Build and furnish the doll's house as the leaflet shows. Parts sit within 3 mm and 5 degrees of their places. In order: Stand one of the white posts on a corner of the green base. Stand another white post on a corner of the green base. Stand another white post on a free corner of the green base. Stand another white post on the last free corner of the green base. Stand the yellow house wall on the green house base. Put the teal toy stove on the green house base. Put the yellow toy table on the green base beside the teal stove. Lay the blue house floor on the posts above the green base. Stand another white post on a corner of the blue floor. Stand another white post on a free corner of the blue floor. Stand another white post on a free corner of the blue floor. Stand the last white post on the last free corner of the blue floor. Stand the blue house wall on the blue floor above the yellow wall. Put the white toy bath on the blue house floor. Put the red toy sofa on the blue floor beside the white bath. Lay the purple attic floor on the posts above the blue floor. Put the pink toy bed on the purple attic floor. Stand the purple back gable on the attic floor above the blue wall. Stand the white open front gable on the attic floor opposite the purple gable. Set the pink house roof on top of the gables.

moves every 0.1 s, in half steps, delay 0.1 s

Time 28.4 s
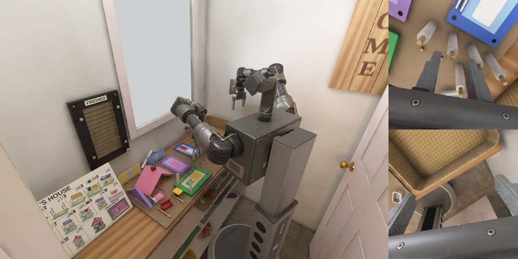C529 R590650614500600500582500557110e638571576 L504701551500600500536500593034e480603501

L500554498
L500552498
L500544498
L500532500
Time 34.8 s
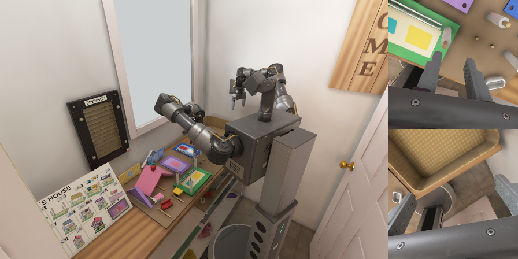C529 R590650614500600500582500557110e638571576 L504689519500600500541500591032e463590483

L550524584500534500500e567520565
L550536582500534500500e567528563
L549536580500534500500e572530559
L548534574502532500500e571530553
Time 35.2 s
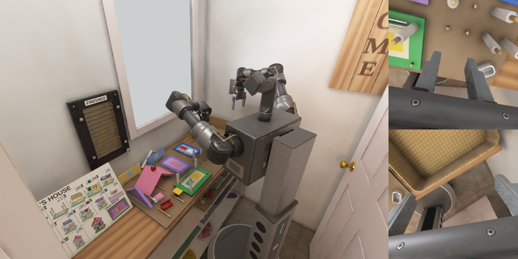C529 R590651615500600500582500557110e638571575 L514692536500600499562500579035e477593496

L543532567502528500500e566530544
L531528551502522500500e552526532
L517522533502512500500e532518519
L508512513
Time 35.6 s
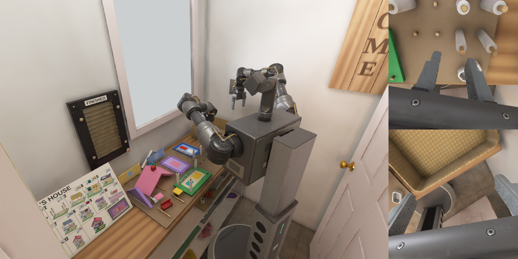C529 R590651614500600500582500557110e638571575 L523698550500600499576500565035e491599506

L501504504500502500500
hold
hold
hold
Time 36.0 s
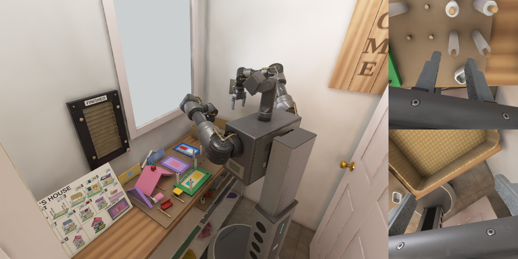C529 R590650614500600500582500557110e638571576 L524700552500600499578500563035e493600507

L500510500
L500524500
L500542498
L500552500
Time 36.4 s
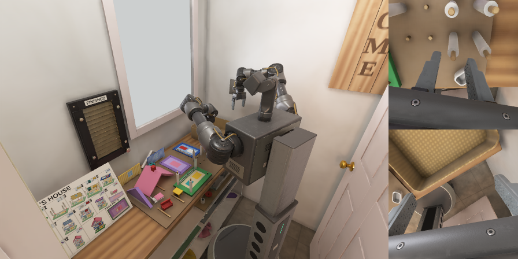C529 R590650614500600500582500557110e638571576 L524702552500600500578500563035e493602507

L500552500
L500544500
L500532498
L498518500
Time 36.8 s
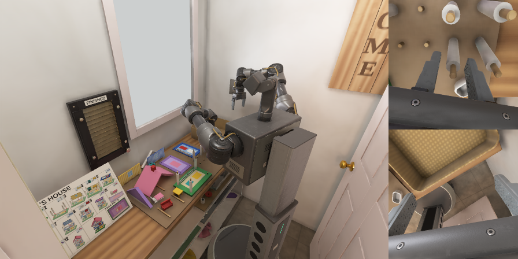C529 R590650614500600500582500557110e638571576 L524713552500600499578500563035e494611509

L498508500
hold
hold
L500500500500500500474
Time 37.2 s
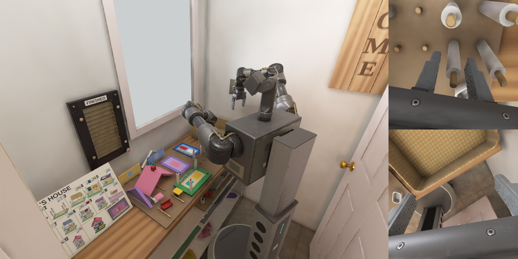C529 R590650614500600500582500557110e638571576 L524715552500600499578500563035e494612509

hold
hold
hold
L500496498
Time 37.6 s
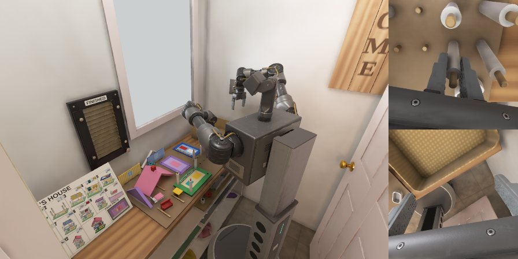C529 R590650614500600500582500557110e638571576 L524715552500600499578500563017e494612509

L500484498
L499470494
L498462469
L499462437
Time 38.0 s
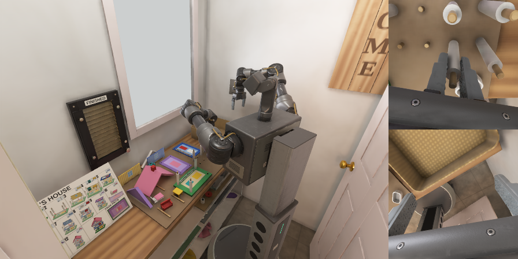C529 R590650615500600500582500557110e638571576 L524711551500600500578500563017e493609509

L497470413500500498500e446462468
L495482398e445470465
L496488394e448480466
L496490392e456486469
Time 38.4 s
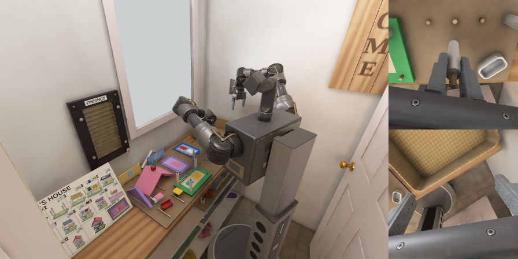C529 R590650614500600500582500557110e638571576 L523705530501600500578499563017e481601501

L496490392e458484469
L496492390e464486472
L497492396
L495496408
